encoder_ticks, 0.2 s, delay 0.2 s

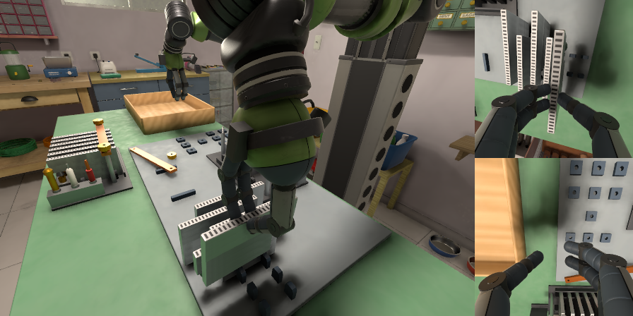R joints 3 13 90 -40 -95 -106, 556 -313 169, 0 0 -100, -12 99 0, 28, tips 0 -23 145, 12 22 146, -12 23 147. L joints 7 37 53 -28 -87 -95, 680 317 159, 1 -21 -98, -1 98 -21, 7, tips 0 12 145, 12 -12 146, -12 -11 146. Torso joints 824. Base. Camera 804 479 348, -48 -74 -47, -85 53 2
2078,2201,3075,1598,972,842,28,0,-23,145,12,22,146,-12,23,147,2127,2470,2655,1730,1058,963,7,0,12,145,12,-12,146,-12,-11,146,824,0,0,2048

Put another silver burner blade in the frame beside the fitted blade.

2078,2200,3075,1598,972,842,28,0,-22,146,12,22,146,-12,23,147,2067,2371,2947,1710,850,915,0,0,-1,139,12,-2,142,-12,0,141,824,0,0,2048
